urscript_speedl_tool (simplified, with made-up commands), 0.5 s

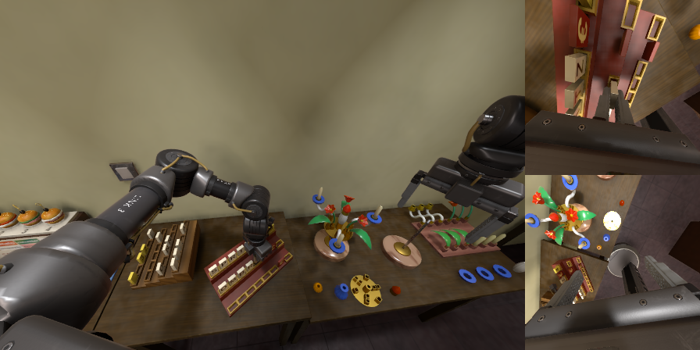R 372 308 239, 0 100 0, 65 0 -76, 110. L -20 666 334, 0 100 0, 64 0 -76, 10. Camera 774, 0 62 78, 100 0 0

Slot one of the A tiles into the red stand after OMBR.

right: speedl(in_tool([0.000, 0.000, 0.000, 0.00, 0.00, 0.00]), a=5)
right: rq_move(0)
left: speedl(in_tool([0.001, 0.000, 0.030, 0.00, 0.00, 0.00]), a=5)
left: rq_move(255)
